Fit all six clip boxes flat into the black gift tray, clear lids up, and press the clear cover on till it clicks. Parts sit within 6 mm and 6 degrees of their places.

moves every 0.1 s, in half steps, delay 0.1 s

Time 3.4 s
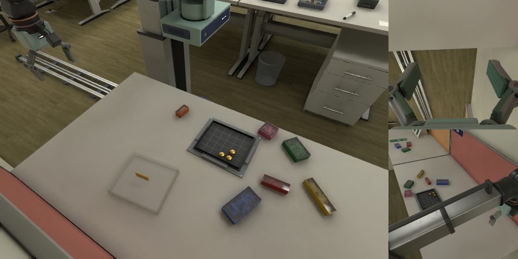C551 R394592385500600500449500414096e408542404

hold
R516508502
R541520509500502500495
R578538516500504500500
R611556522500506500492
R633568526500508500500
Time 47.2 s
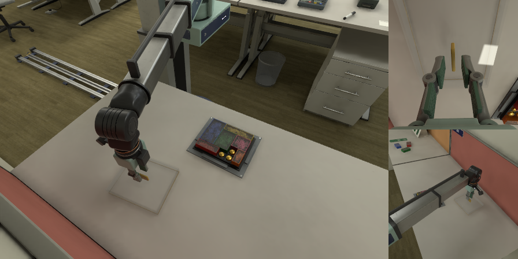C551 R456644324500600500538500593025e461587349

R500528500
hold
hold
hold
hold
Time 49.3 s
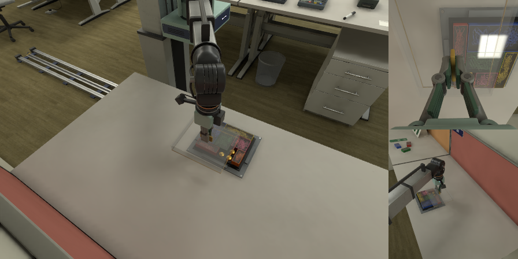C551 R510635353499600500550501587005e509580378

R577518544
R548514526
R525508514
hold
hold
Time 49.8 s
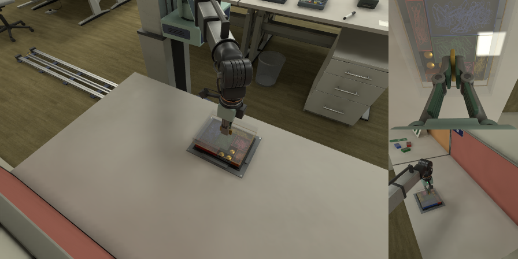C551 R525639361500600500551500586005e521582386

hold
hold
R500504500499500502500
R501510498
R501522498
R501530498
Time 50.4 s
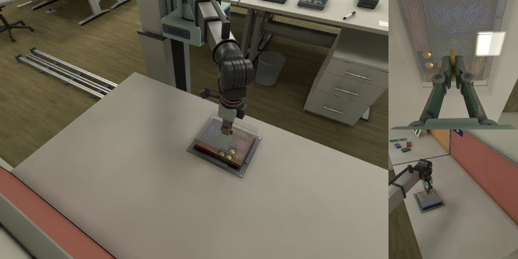C551 R525639362500600500551500586005e522583386

R500532500
R500530500
R500526500
R500524500
R500522500
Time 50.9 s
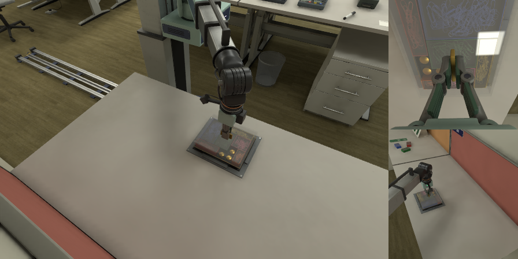C551 R525645361499600500551500586005e522588386

R500522500
R500522500
R500528500
R500530500
hold
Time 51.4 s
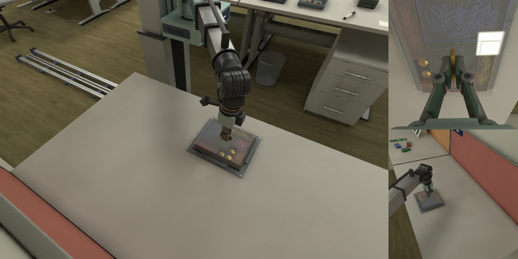C551 R525648361499600500551501586005e522590386

R502518501
R502508501
R502500501
R502490501
hold
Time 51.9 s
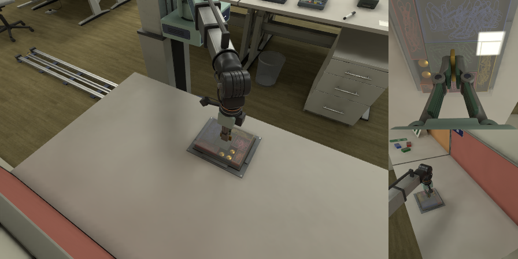C551 R525648361499600499551501586005e522590386

hold
R500490500
hold
hold
hold
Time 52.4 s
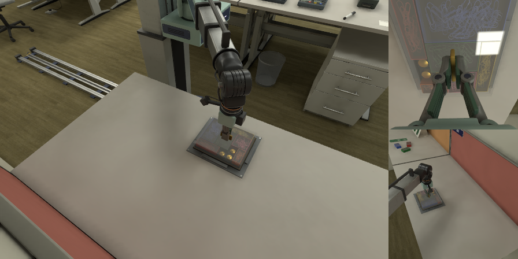C551 R525647361499600500551501586005e522589386

R500500500
R500502500
R500504500
R500506500500500500518
hold
hold
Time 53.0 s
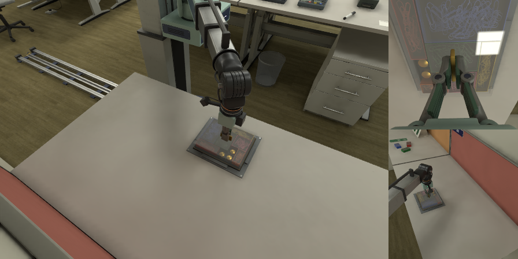C551 R525647361499600500551500586005e522590386

hold
hold
hold
R499498502
R500480500
R499458502
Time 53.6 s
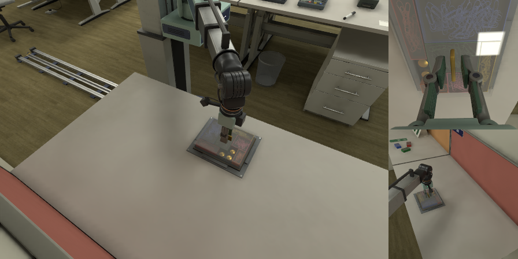C551 R525648361499600500551500586024e522590386

R500436503
R498424509
R496414525
R493406542
R491400561
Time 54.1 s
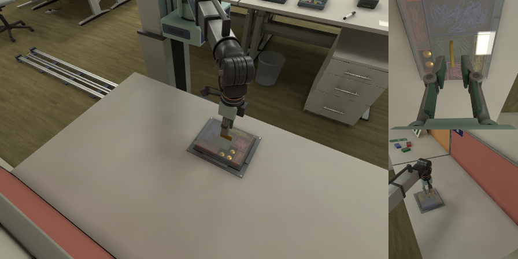C551 R525636363499600500551501586024e522580387

R491398568
R491414561
R494434548
R495462529
hold
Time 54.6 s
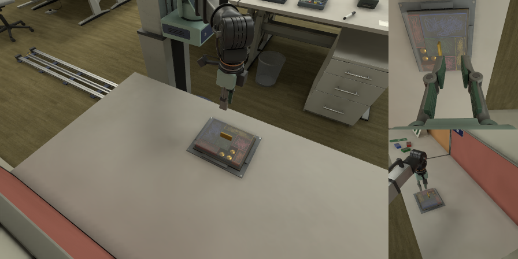C551 R523617374499600499551501586024e520564399

hold
R499498502
hold
hold
hold
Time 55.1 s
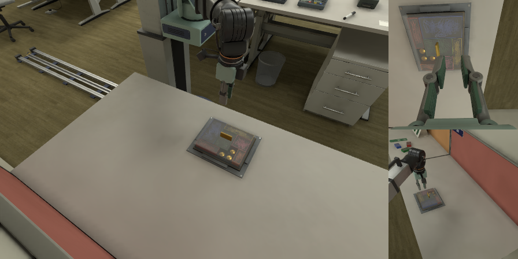C551 R523615376499600500551500586024e520562401

hold
hold
hold
hold
hold
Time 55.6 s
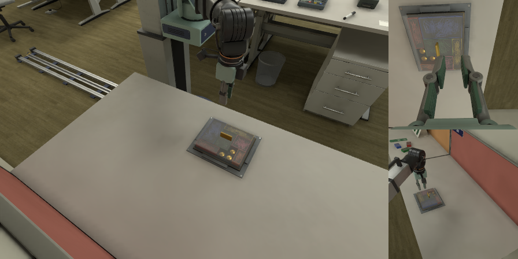C551 R523615376499600500551500586024e520562401

done
